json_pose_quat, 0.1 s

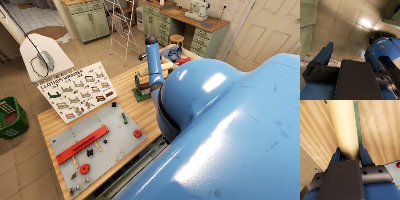R 467 -704 1063, -6 -20 -98, -83 55 -6, 50. L 322 669 843, 0 0 -100, 0 -100 0, 94. Base. Head -55 51. Camera 75 -64 1627, 36 -52 -78, -82 -57 0
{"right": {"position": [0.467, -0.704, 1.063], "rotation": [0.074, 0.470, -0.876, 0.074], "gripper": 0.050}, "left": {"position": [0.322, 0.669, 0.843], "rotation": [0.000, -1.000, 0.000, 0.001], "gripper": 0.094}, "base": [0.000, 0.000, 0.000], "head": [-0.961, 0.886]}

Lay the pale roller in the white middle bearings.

{"right": {"position": [0.482, -0.717, 1.068], "rotation": [0.076, 0.470, -0.878, 0.046], "gripper": 0.041}, "left": {"position": [0.321, 0.669, 0.842], "rotation": [0.000, -1.000, 0.000, 0.000]}}
